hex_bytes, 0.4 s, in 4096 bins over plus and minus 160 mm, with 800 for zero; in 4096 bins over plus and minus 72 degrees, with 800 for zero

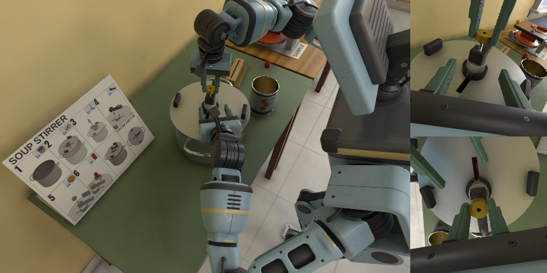R 17 644 661, 0 100 0, -99 0 13, 27. L 27 678 601, -14 27 95, 99 0 14, 68. Base. Camera 906, 0 80 59, 100 0 0

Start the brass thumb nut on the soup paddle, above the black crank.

803803897800800800FFF781801A5A7FD7DA80562E800800800
